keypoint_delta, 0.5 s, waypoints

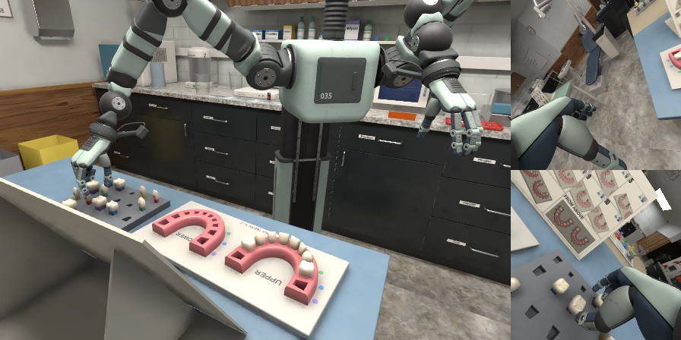R -371 319 631, 0 100 0, -48 0 -87, 26, tips 13 13 104, 12 66 105, 5 37 62, -8 34 55. L 354 165 541, 0 100 0, -20 0 98, 81, tips 13 10 103, 18 -89 104, 3 -89 105, -11 -90 102. Base. Camera 395, 1 39 92, 100 -2 0

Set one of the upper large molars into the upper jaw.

R500535500501499504497499496t500500500m500500500r500500500 L500500500 B500500500
